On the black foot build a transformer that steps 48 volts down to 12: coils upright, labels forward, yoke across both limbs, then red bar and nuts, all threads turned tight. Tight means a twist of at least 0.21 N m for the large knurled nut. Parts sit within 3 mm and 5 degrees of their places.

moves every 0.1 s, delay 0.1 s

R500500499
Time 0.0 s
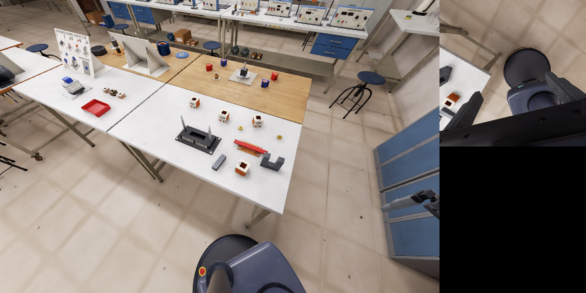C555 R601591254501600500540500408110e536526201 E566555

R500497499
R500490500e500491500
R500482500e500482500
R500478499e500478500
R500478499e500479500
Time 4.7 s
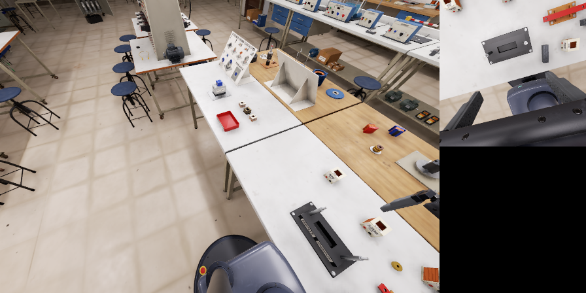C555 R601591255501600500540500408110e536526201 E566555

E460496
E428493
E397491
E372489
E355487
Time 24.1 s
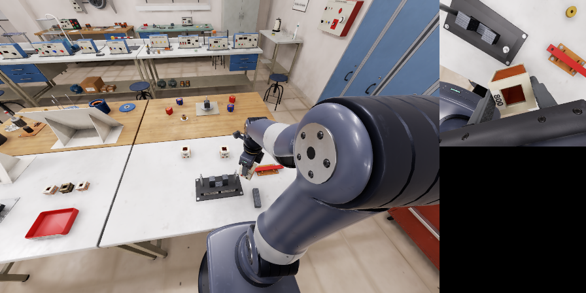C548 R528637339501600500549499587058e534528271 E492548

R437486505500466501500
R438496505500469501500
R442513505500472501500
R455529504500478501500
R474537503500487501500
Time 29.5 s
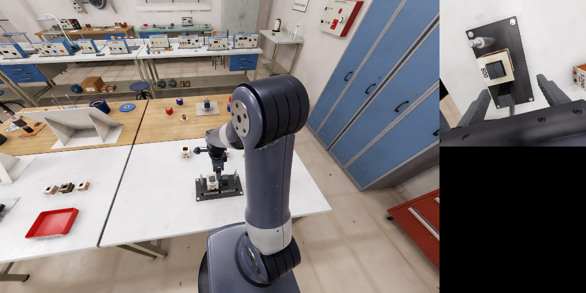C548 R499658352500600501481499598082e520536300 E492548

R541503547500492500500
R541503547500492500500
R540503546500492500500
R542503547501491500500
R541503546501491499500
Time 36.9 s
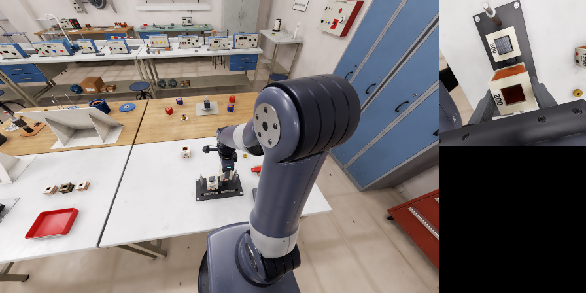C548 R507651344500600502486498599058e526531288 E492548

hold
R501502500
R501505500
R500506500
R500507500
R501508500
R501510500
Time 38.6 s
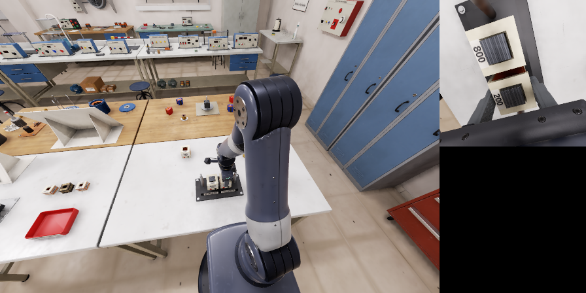C548 R507671344499600501486499599058e521539305 E492548

hold
R500498500
hold
R500498501
R500500501
R500501501
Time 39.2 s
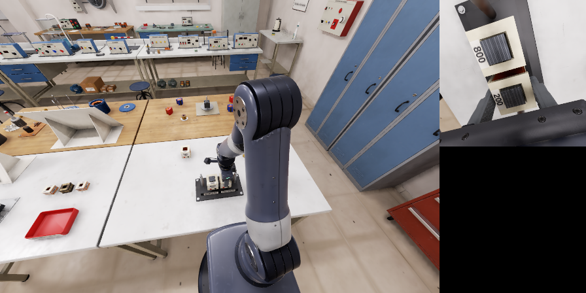C548 R507671344500600501486499599058e520539305 E492548

hold
hold
R500499500500500500500
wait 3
R501500500500500500512
hold
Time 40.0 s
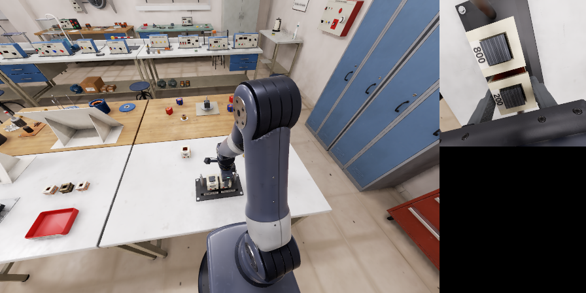C548 R507671344500600500485500599058e520539305 E492548

hold
hold
R500497499
R500493500501500500500
R501485501
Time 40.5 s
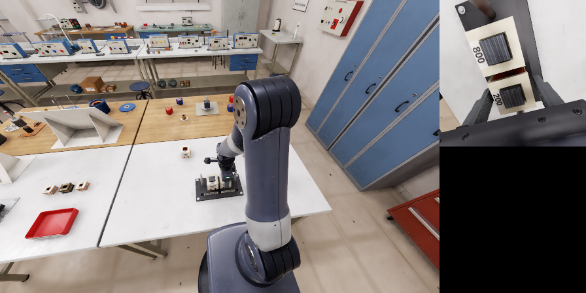C548 R507671344500600500485500599070e520539305 E492548

R501472500
R504460498500503501482
R510452495500510501500
R519453492500520500500
R530466488499530499500
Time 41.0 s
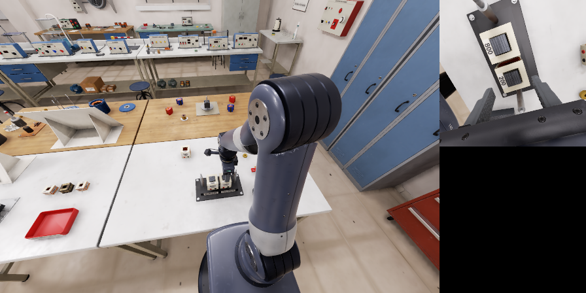C548 R509654344499600501492499600061e526532290 E492548

R537482484499537499500
R539495483499540500500
R537505484499540500500
R535512486499540499500
R534517486499541499500
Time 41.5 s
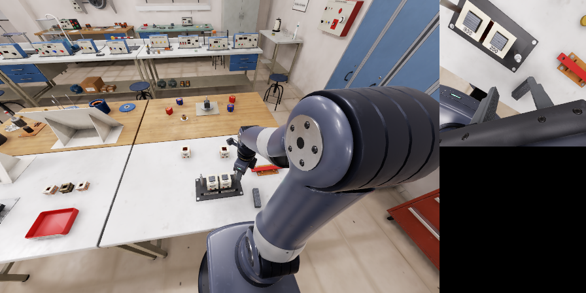C548 R527645336499600501555500583052e533529275 E492548

R532521486500540499500
R529527487500539499500
R526535488499540499500
R522542490499536500500
R515545493500523500500
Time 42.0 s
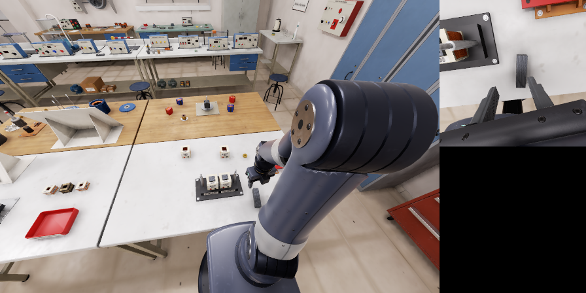C548 R543659329500600500598500522052e537530283 E492548

R509541496500512499500
R504528498
R501516499
R500506499
hold
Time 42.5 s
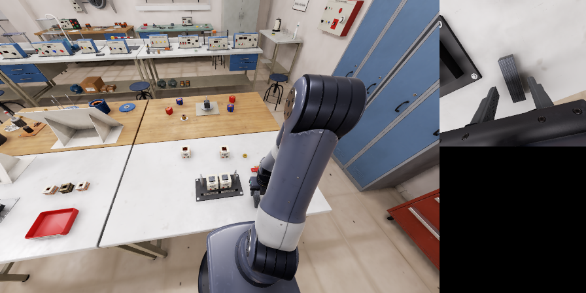C549 R548676327500600499600500498052e543538304 E492548

hold
R501505499
R501512498
R500518499
R500520499
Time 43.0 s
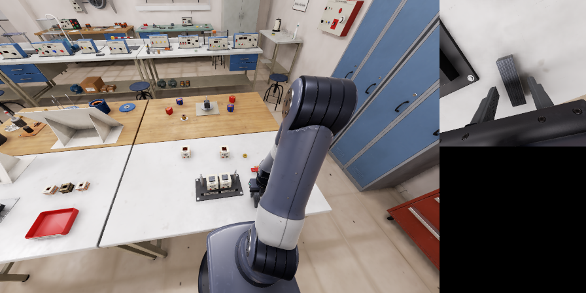C548 R548681327500600500600500499052e544540307 E492548

R500518500
R500513500
R500506499
hold
hold
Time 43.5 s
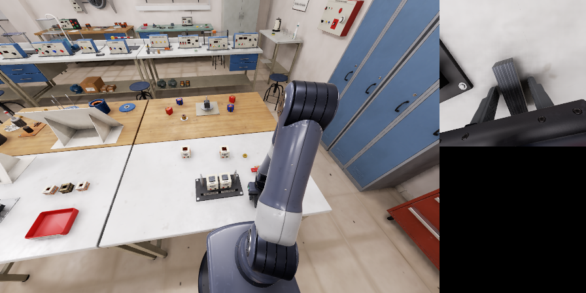C548 R548688327500600500600500499052e546546317 E492548

hold
R501500500501500500460
R501500500501500500460
R500500499500500500460
R500500500500500500460
R500500500500500500467
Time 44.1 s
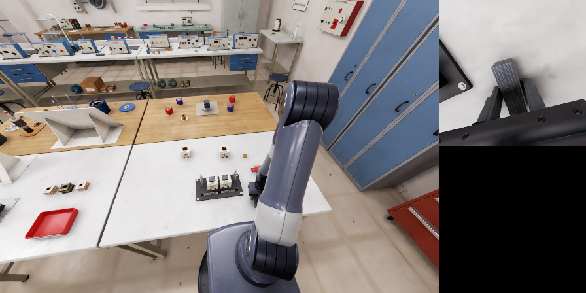C548 R548688327500600500600500499033e546546317 E492548

hold
hold
hold
R500496500
R500489500
R499477500
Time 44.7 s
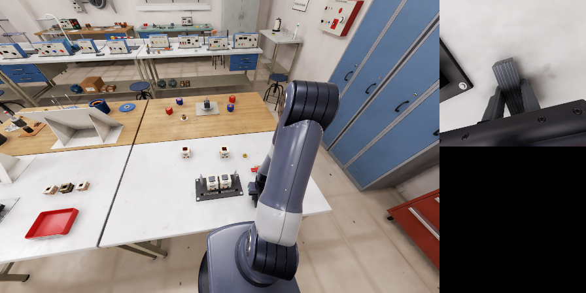C549 R548687327500600500600500499028e546545316 E492548

R497463501
R492450502500506500500
R485444505500518500500
R476445508500529500500
R468451511500536501500
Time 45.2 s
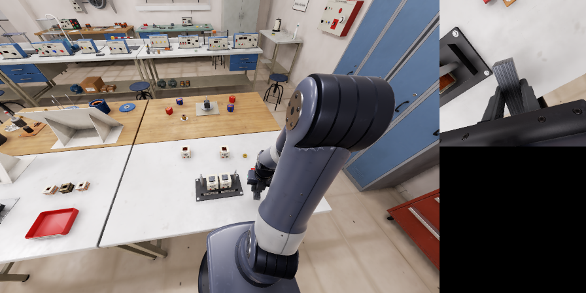C548 R543664329500600500598500480028e539532291 E492548

R461458514500539501500
R455464516500541500500
R451471517500541500500
R449476518501541501500
R448488518501539501500
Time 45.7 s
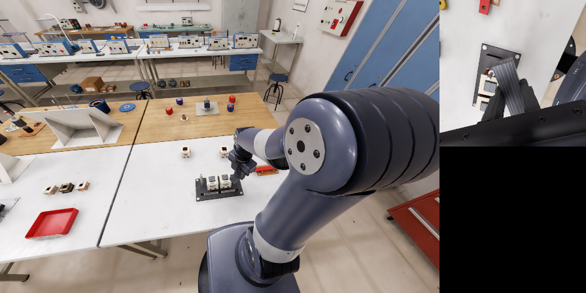C548 R520644336500600501559500419028e533529275 E492548

R449505517500536501500
R459521514500527500500
R477532509500514500500
R491532504501506501500
R498523500
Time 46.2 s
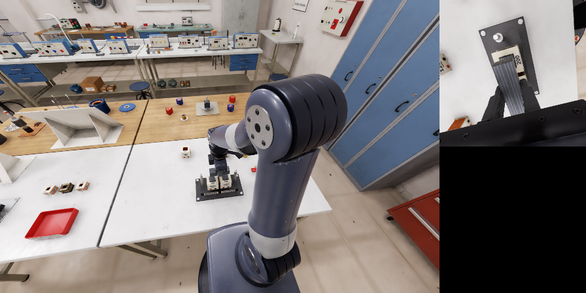C549 R500653343500600501515500401028e524532288 E492548

R500511499
R500503499
hold
hold
R501498500
R501500500
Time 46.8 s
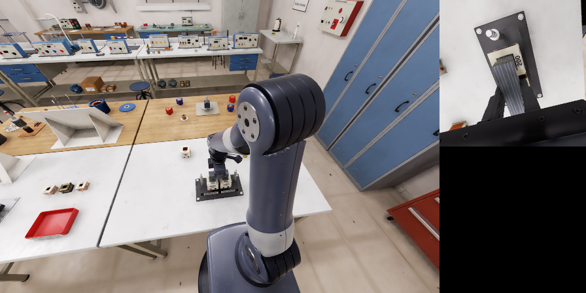C548 R499658343500600501514501401028e521534293 E492548

R501503500
R501505499
R501506499
R501507499
R500506500
